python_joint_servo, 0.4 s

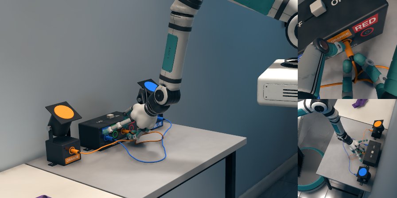R joints -3 55 113 -153 39 -18, 680 -42 907, 73 -25 -64, -65 3 -76, 24, tips 0 -19 147, 112 -37 129, 12 16 147, -12 16 147, -112 -36 129. Torso joints 817. Base. Camera -43 1383 1399, 40 -89 -23, -92 -40 -3
arm.servo_j([-0.048, 0.962, 1.965, -2.671, 0.688, -0.312])
arm.gripper.move(0.024)
arm.move_thumb(0.000, -0.019, 0.147)
arm.move_index(0.112, -0.037, 0.129)
arm.move_middle(0.012, 0.016, 0.147)
arm.move_ring(-0.012, 0.016, 0.147)
arm.move_little(-0.112, -0.036, 0.129)
torso.move(0.817)
base.move(0.000, 0.000, 0.000)

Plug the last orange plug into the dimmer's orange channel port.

arm.servo_j([-0.081, 0.855, 2.097, -2.645, 0.713, -0.303])
arm.gripper.move(0.027)
arm.move_thumb(0.000, -0.023, 0.147)
arm.move_middle(0.014, 0.018, 0.146)
arm.move_ring(-0.013, 0.019, 0.147)
